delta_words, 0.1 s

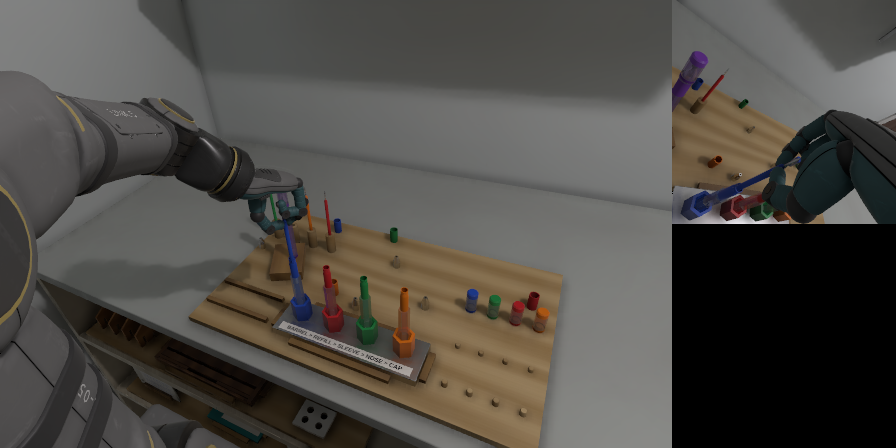R -97 348 474, 9 100 2, 84 -9 54, 0, tips 16 30 90, 16 44 92, 5 37 54. Base. Camera 1354, -5 59 81, 100 9 0

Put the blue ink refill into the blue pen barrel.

R down 31 near 1 tipaway 0 open 1t500503499i500497498m500500501 B500500500
